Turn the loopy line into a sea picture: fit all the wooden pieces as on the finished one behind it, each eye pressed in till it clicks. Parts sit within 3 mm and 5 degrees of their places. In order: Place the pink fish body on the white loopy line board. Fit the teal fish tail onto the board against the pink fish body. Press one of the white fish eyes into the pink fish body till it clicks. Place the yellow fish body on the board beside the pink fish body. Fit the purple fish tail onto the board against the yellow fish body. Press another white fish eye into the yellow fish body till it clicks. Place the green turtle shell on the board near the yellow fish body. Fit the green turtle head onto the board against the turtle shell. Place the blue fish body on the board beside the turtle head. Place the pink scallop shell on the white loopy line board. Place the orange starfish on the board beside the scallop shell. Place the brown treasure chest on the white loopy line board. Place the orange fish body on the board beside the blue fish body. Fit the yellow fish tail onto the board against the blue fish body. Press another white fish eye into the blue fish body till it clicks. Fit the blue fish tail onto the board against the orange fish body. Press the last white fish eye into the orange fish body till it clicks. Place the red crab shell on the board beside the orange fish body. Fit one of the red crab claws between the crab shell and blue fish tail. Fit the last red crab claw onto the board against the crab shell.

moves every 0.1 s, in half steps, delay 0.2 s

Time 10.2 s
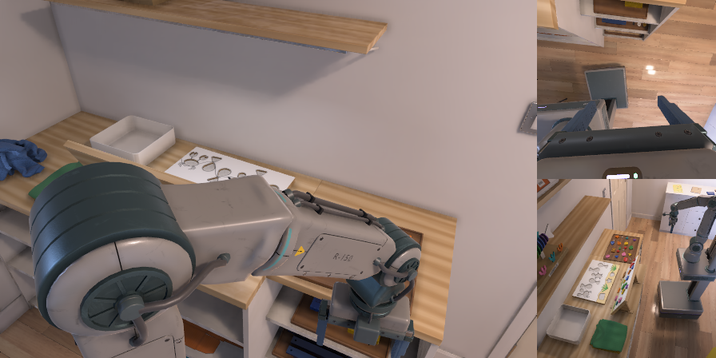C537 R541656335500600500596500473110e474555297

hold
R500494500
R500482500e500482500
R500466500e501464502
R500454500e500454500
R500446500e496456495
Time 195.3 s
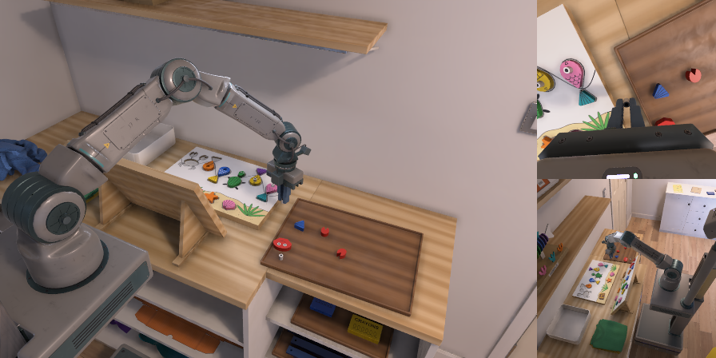C537 R513703494500600500571500429011e447593466

R413500593500498500500
R413500593500498500500e436514536
R413500591502496499500e438518536
R413500591
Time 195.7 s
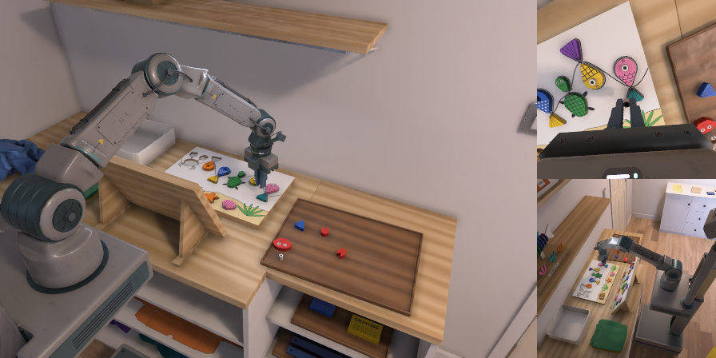C537 R497703512500600500572500430011e435595473

R416500588
R421502583500498500500
R434504570
R449508553
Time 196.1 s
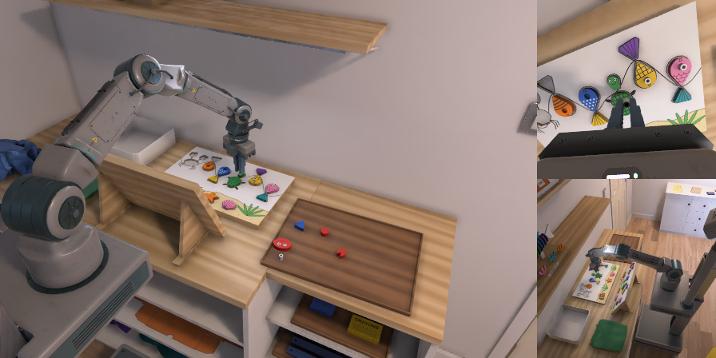C537 R477703533500600500573500432011e423600479

R467510535
R483508520
R492504509
hold
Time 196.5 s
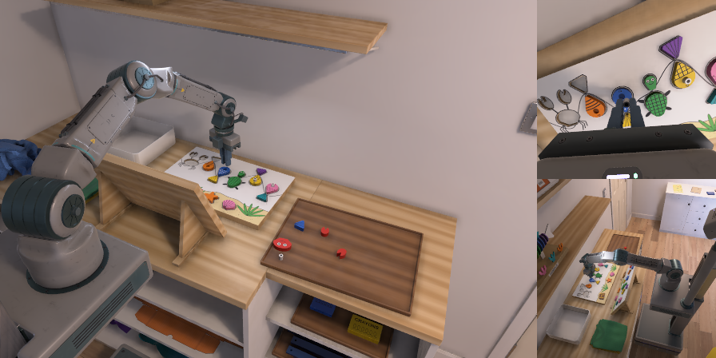C537 R469705541500600500573500432011e420604482

hold
hold
hold
hold
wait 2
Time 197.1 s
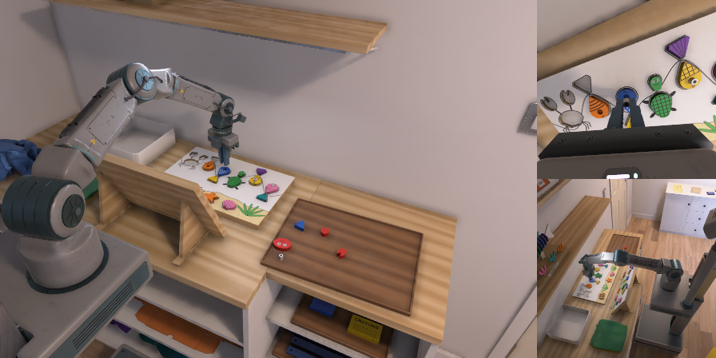C537 R469705542500600500573500432011e420604482

R500500500
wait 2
R500508500
R500514500
R500516500
R500514500
R500512500
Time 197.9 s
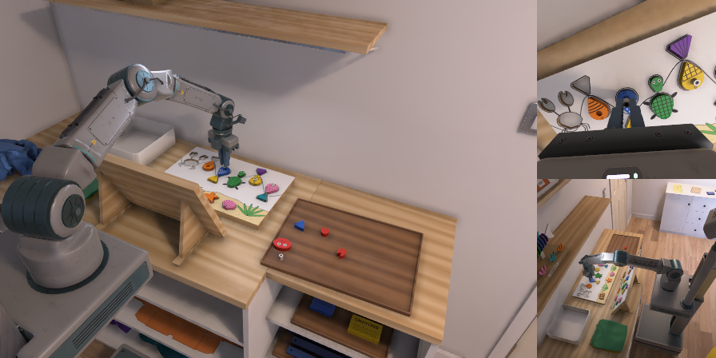C537 R469707542500600500573500432011e420606482

R500510500500496500500
R500510500500484500500
R500512500500470500500
R500512500500462500500
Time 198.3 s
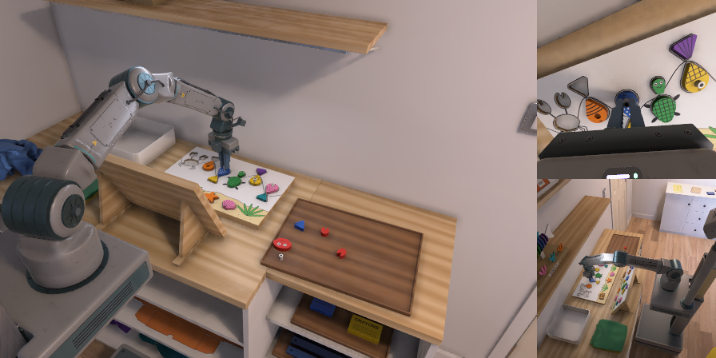C537 R469709542500600500578500438011e421607482

R500512500498464501500
R500510500500492500500
R500510500500522500500
R500506500500536500500
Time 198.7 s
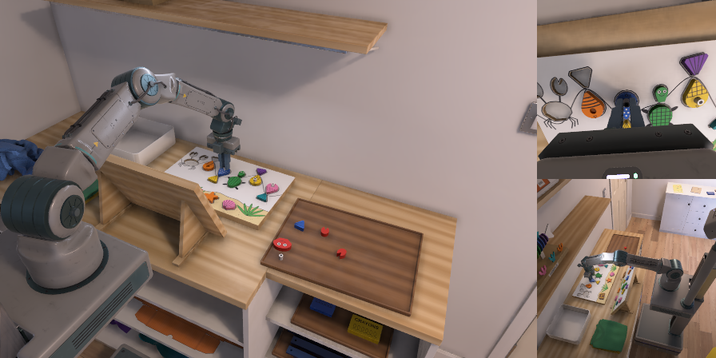C537 R469710542500600500586500449011e422607482

R500506500500540500500e492512507
R500508500500540500500
R500508500500538500500
R499508498500526500500
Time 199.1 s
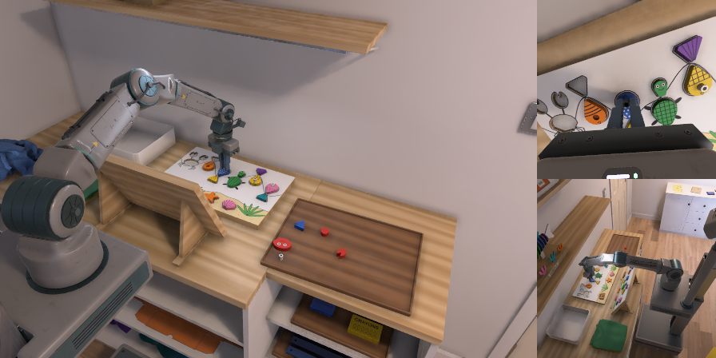C537 R469710542500600500571500430011e420609483

hold
hold
R500502500
R500496500
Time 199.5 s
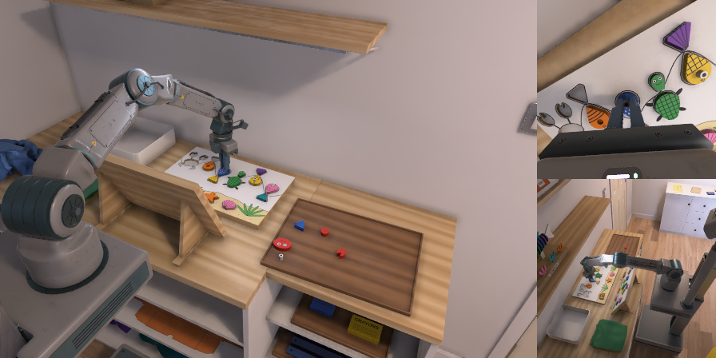C537 R469710542500600500563500422011e420609483

hold
hold
R499502498
R500504500
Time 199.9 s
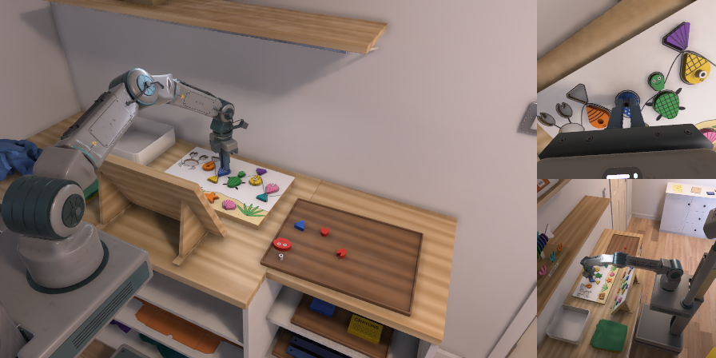C537 R469710542500600500563500422011e420609483

R500504500
hold
hold
R500502500500500500531
hold
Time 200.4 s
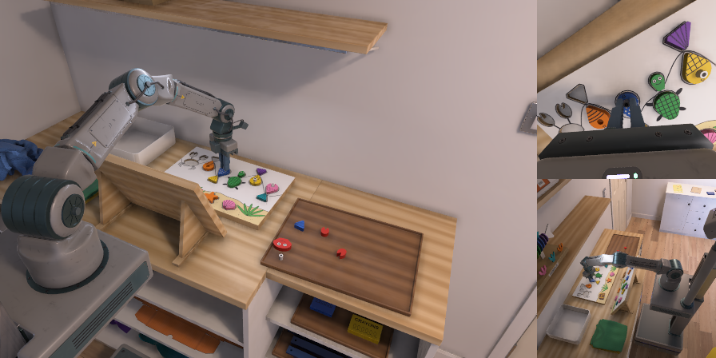C537 R469710542500600500563500422011e420609483

hold
hold
R499496498
R500492500
